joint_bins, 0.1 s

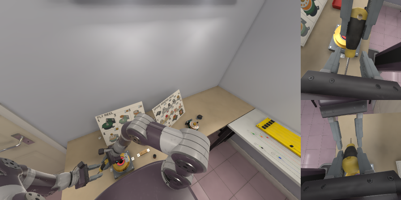R joints -35 1 84 72 96 36 28, 299 136 219, -4 69 -72, 99 12 6, 32. L joints 35 20 64 94 59 46 2, 293 183 186, 7 -70 -71, -100 -9 -2, 47. Torso joints 857. Base. Camera 16 -35 938, 65 -33 -69, -45 -89 0

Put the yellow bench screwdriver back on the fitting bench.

128 128 128 128 128 128 128 1 126 129 130 126 132 127 126 128 128 128 128 128
